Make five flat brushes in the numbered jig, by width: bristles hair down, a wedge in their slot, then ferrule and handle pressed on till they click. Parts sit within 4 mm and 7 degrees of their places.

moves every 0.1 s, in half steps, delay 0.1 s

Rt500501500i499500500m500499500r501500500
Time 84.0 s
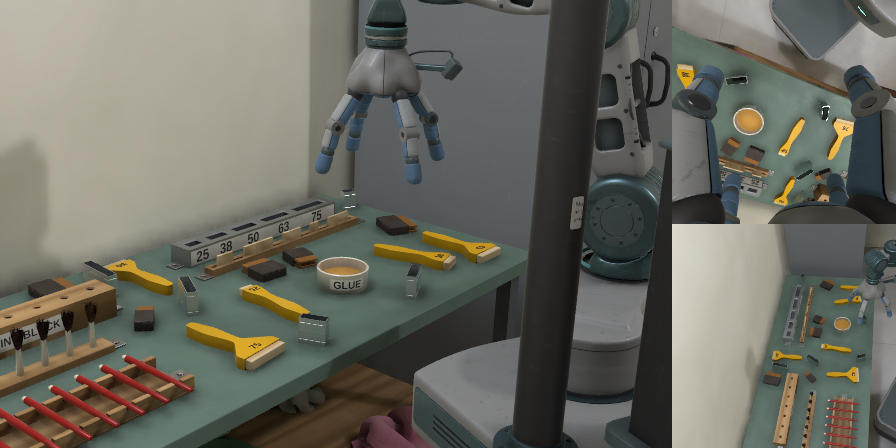C519 R518587587500600500409500458160t500407658i593500658m500593658r407500658e583531560

Rt500508501i498500500m500498500r502500500
Rt500525506i484500505m500481506r519500506
Rt500526505i483500505m500481506r519500506
Rt500524502i484500504m500482504r519500505
Rt500516499i489500502m500490502r520500503
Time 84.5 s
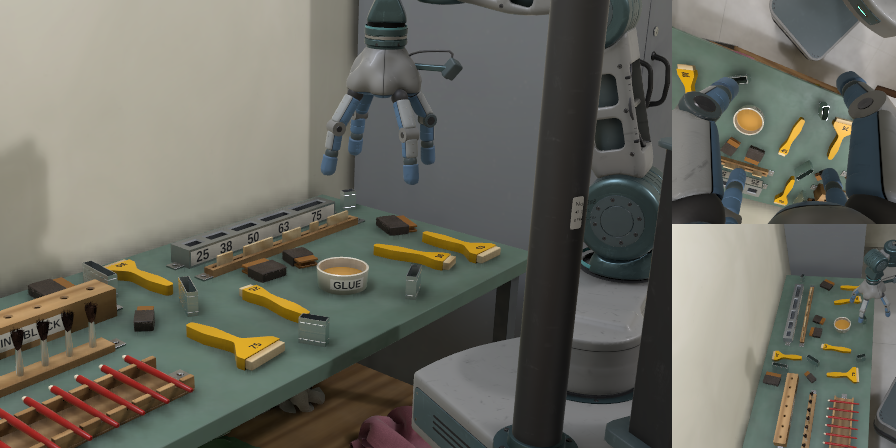C519 R518587587500600500409500458133t500428662i582500661m500580662r420500662e583531560

Rt500514497i492500500m500493500r520500502
Rt500513496i493500500m500493500r520500501
Rt500511496i494500500m500494500r520500500
Ri493500500m500494500r520500499
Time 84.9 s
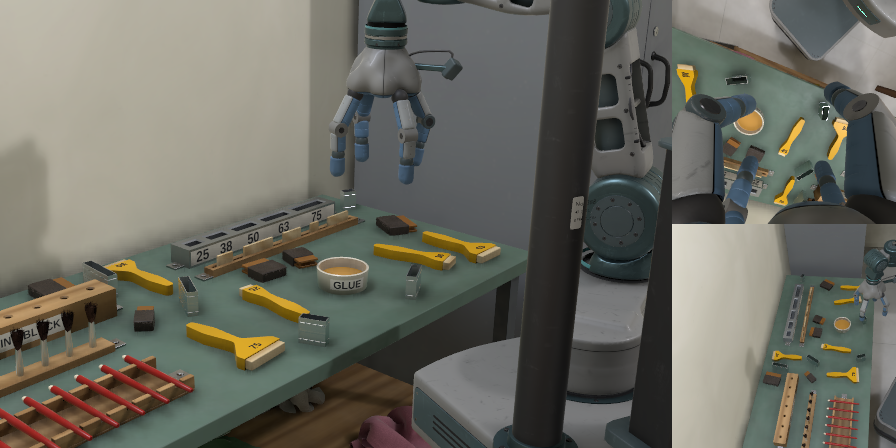C519 R518587587500600500409500458101t500448660i570500663m500569663r442500665e583531560

Ri493500499m500494499r519500497
Ri494500499m500495499r519500496
Ri494500499m500495499r519500495
Ri494500498m500494498r518500494
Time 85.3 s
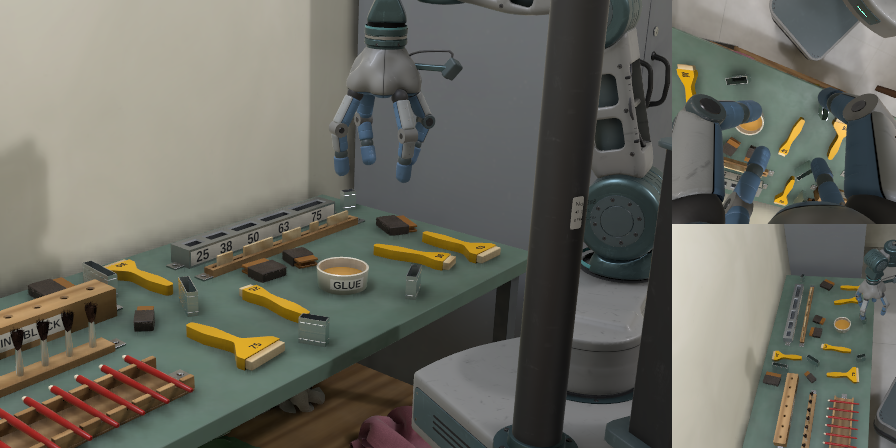C519 R518587587500600500409500458088t500455657i562500662m500561663r465500663e583531560

R500494500i494500498m500494498r518500493
R500480500i494500498m500494498r517500492e500482500
R500468500i493500498m500493498r517500491e500466500
R500460500i493500498m500493498r516500490e500460500
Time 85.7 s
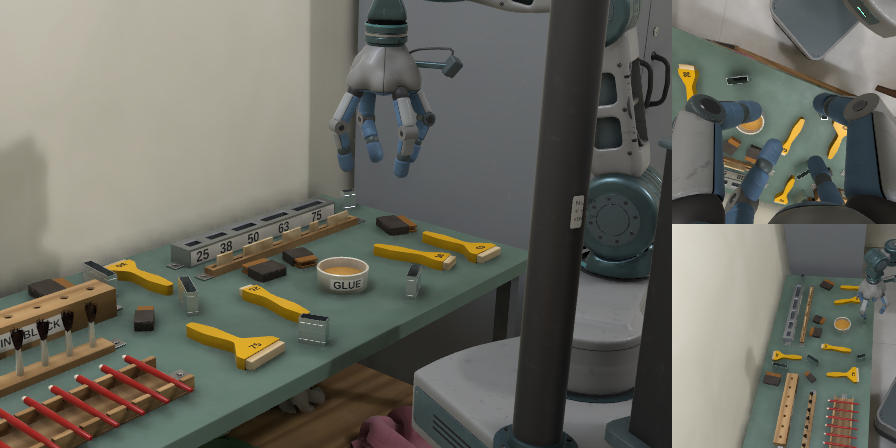C519 R518586587500600500409500458081t500455657i555500660m500554661r487500655e583530560

R500468500i494500498m500493498r515500490e500468500
R500484500m500495498r515500489e500484503
Rr514500488e499496501
Rr513500487
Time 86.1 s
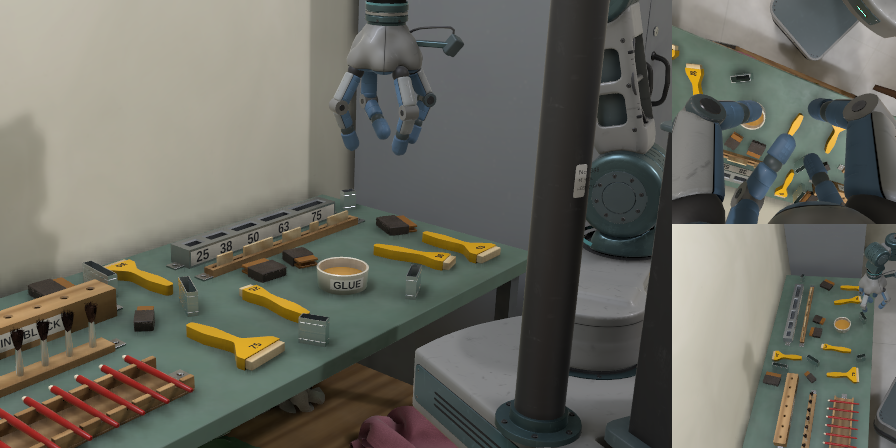C519 R518579587500600500409500458073t500455657i548500658m500547658r506500644e583523560

Rr512500487
Rr509500489
Rr506500491
Rr503500493 B504500508
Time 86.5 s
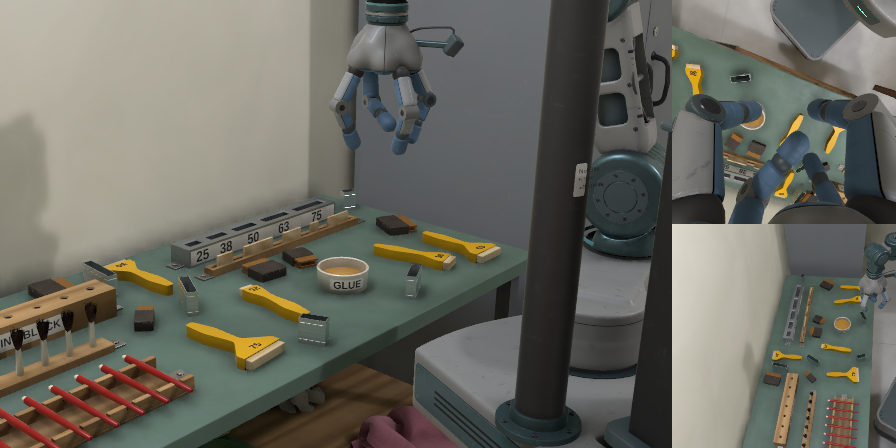C519 R518579587500600500409500458072t500455657i547500658m500545658r520500629e583523560

Rr502500494 B512500522
Rr501500494 B522501539
R496502501r501500494 B529501553
Rr501500494 B535502562
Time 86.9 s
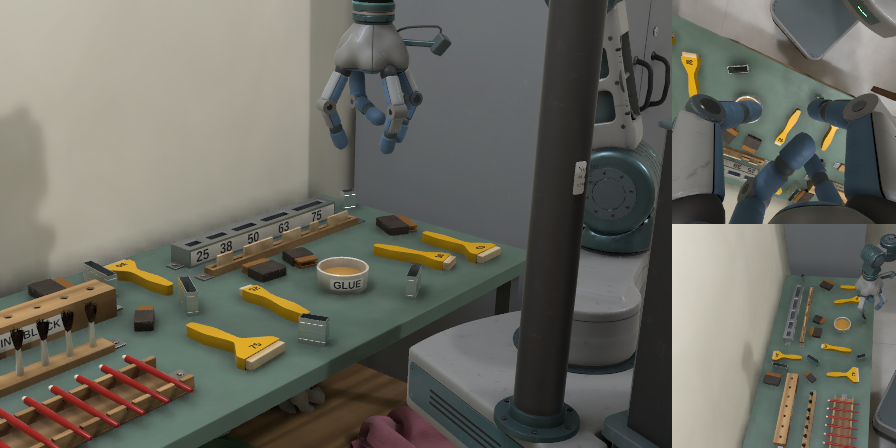C519 R511579587499600500412499452072t500455657i547500658m500545658r523500621e577523565

Rr501500494 B538502567
R497500500r500500494 B538502568
Rr500500494 B535502563
Rr500500494 B531502555
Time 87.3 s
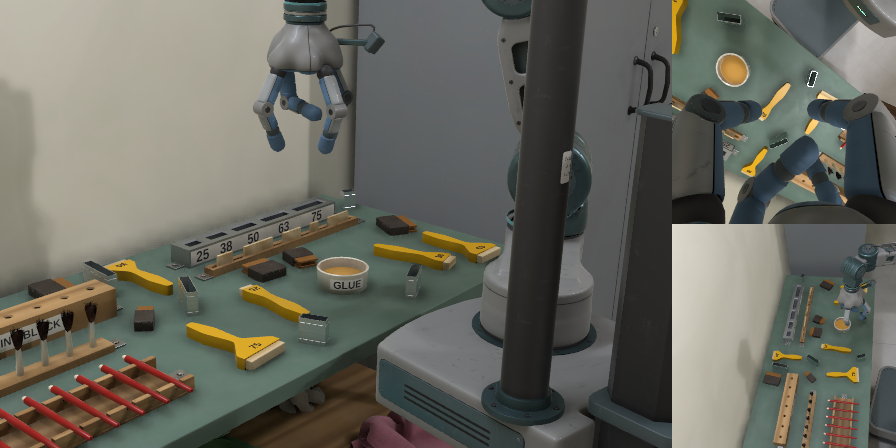C519 R487579584500600500423500436072t500455657i547500658m500545658r524500614e557523576

Rr500500494 B525501543
Rr500500494 B516501527
R503498500r500500494 B507501511
R506498500r499500494
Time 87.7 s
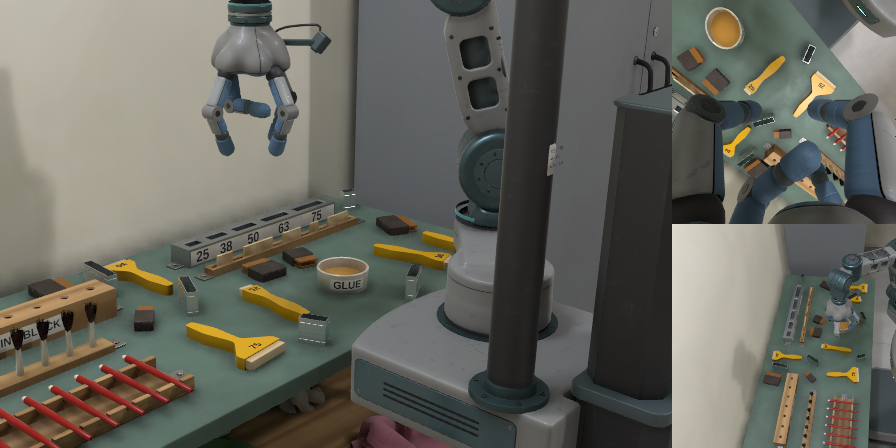C519 R470580580500600500433500426072t500455657i547500658m500545658r524500606e541523581

Rr499500494
hold
hold
Rr500500499
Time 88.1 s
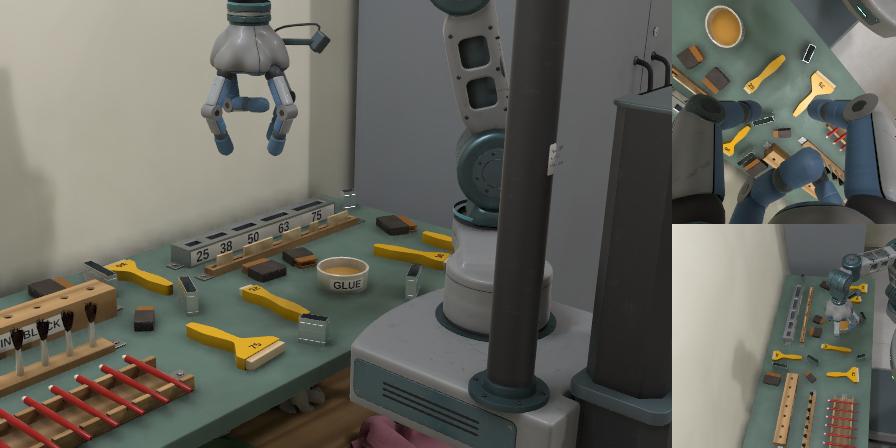C519 R471579580500600500433500426072t500455657i547500658m500545658r524500600e541523581

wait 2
Rt500490500i491500501m500510500 B500500500
Ri493500502
Ri482500496m500509500
Ri482500495
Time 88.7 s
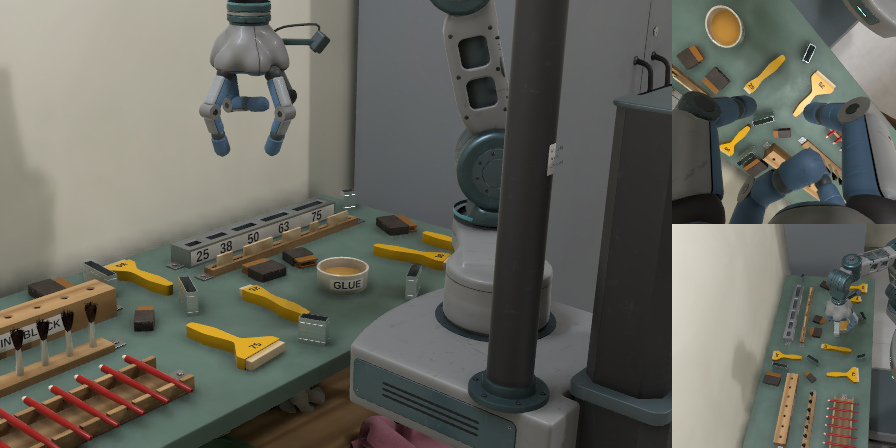C519 R471579580500600500433500426088t500446657i541500659m500553658r524500599e541523581

Ri482500494
Ri483500493
Ri484500492
Ri484500491
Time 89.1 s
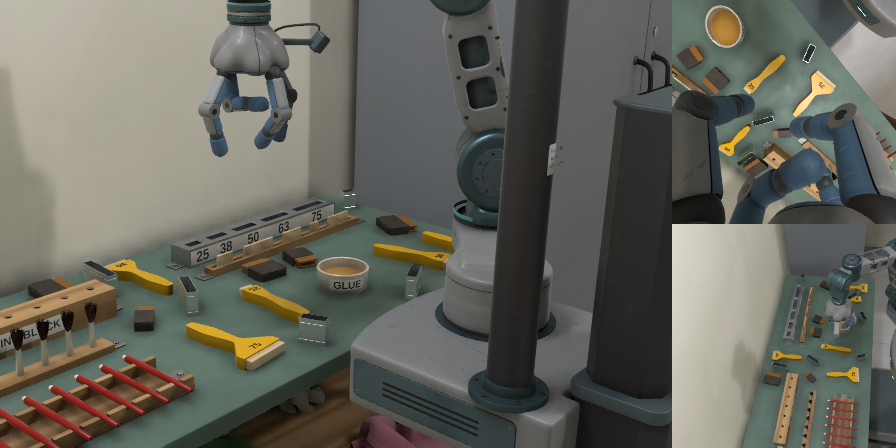C519 R471579580500600500433500426092t500445657i519500651m500555658r524500599e541523581

Ri485500490
Ri486500490
Ri487500491
Ri489500492
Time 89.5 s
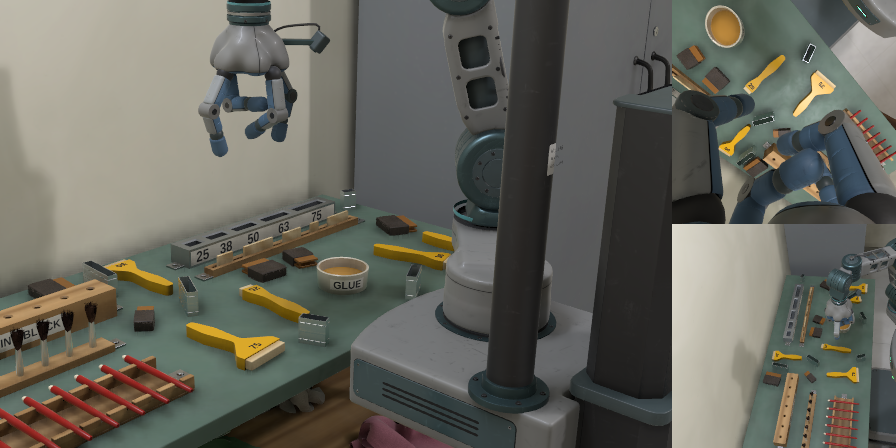C519 R471579580500600500433500426092t500445657i501500640m500555658r524500599e541523581

R499498501500502500500i490500492
R487486507501510507500i490500492
R472476514500522514500i491500493
R456484521498536524500i491500493e501530493
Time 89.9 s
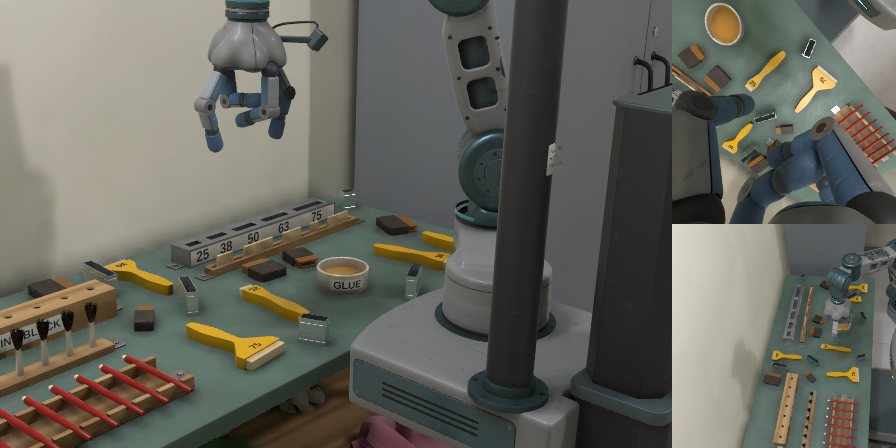C519 R469577581496600500429498429092t500445657i489500631m500555658r524500598e541523581

R440500528496546530500
R431514532491556531500
R409528545483568534500e486526508
R398544553476574532500e472524522
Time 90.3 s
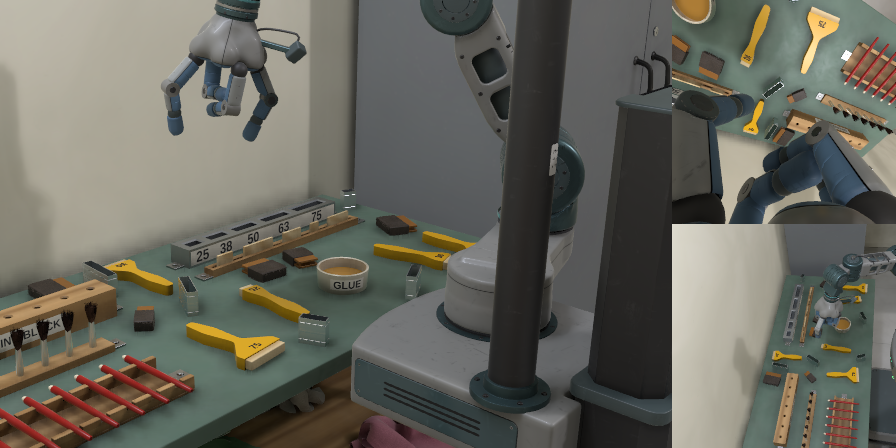C519 R455578587477597500411479460092t500445657i485500628m500556658r523500597e540530580

R401554553469574525500e452526537
R401562550462570515500
R402572549458566505500
R408580546456560498500
